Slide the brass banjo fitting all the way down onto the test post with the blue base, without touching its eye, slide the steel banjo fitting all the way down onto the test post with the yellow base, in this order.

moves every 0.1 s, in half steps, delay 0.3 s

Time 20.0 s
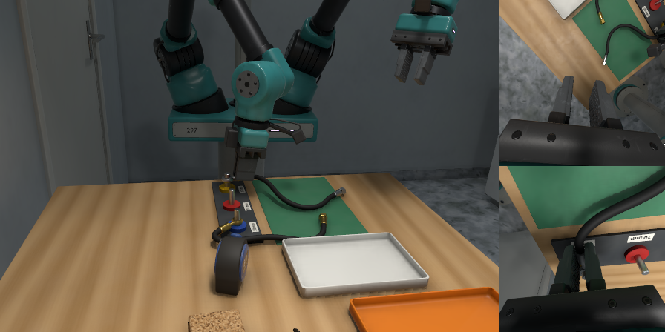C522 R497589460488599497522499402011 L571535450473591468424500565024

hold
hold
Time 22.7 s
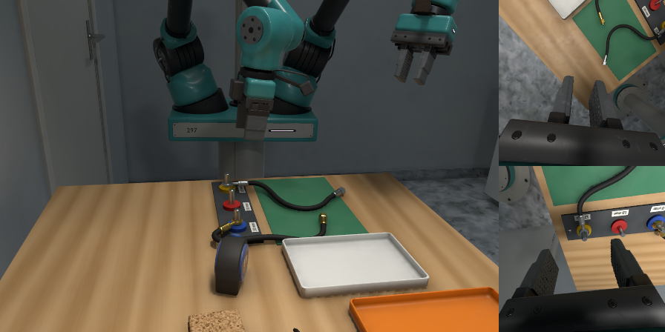C522 R500565461489599497522500402070 L571535450473591468424500565024

done
